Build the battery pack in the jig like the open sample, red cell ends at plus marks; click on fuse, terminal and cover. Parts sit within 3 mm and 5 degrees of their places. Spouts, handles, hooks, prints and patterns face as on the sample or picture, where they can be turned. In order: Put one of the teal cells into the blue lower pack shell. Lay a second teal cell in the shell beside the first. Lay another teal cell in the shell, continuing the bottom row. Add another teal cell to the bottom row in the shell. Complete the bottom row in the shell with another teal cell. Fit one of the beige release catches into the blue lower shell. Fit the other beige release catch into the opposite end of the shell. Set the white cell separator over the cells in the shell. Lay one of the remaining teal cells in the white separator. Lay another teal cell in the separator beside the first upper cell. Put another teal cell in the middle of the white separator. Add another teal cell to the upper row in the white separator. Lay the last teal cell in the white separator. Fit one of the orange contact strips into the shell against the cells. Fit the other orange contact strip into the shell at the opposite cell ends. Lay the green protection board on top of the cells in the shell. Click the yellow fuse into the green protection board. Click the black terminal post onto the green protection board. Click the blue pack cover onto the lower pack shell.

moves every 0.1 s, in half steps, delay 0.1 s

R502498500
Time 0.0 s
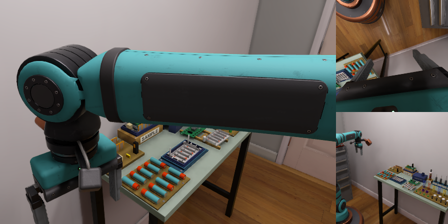C526 R471585324500600500428500431110

R503496510
R506494529
R510492561
R514490589
R516488613
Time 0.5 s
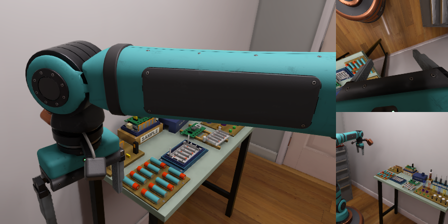C526 R472584332500600500428500431110

R517486624
R517486630
R516486632
R516484632
R516484632
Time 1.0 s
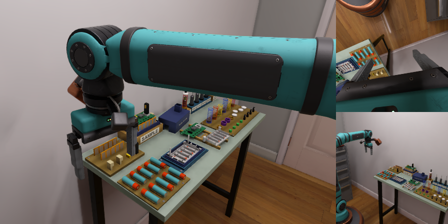C526 R475582360500600499428500431110

R516486632
R516486632
R516486632
R516486632
R517486630
